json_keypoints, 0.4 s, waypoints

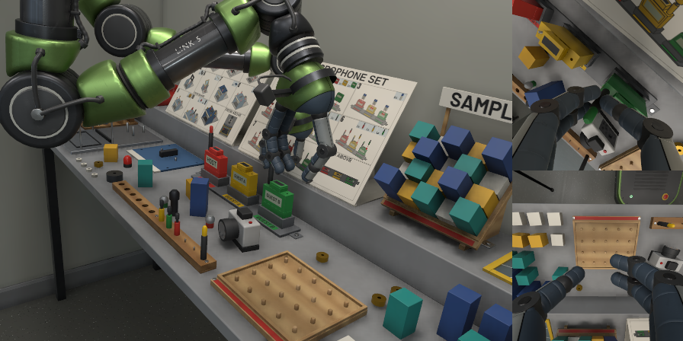R 328 -398 271, 1 0 -100, -10 99 0, 29, tips 0 -23 145, 12 22 146, -12 22 146. L 548 -98 139, -18 27 -95, 52 -79 -32, 3, tips 0 11 145, 12 -5 146, -12 -12 147. Base. Camera -111 -848 501, 59 73 -36, 79 -60 8
{"right": {"points": [327.6, -398.0, 391.0, 330.8, -422.2, 271.0, 325.8, -373.7, 271.0], "thumb": [0.0, -23.4, 145.3], "index": [11.5, 22.4, 146.4], "middle": [-11.5, 22.4, 146.4]}, "left": {"points": [568.6, -130.0, 252.8, 553.5, -106.6, 135.5, 541.7, -88.7, 142.8], "thumb": [0.0, 11.1, 145.2], "index": [11.5, -5.4, 145.9], "middle": [-11.5, -12.0, 147.4]}, "base": [0.0, 0.0, 0.000]}

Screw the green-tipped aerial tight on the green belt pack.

{"right": {"points": [327.2, -399.1, 391.8, 330.0, -422.5, 271.7, 325.9, -375.0, 271.9], "thumb": [0.0, -23.5, 145.3], "index": [11.5, 23.4, 146.2], "middle": [-11.5, 20.9, 146.1]}, "left": {"points": [542.3, -140.0, 252.9, 545.6, -111.5, 136.0, 547.9, -92.7, 142.4], "thumb": [0.0, 1.7, 142.0], "index": [11.5, -2.0, 143.7], "middle": [-11.5, -1.0, 143.4]}, "base": [0.4, 0.1, 0.001]}
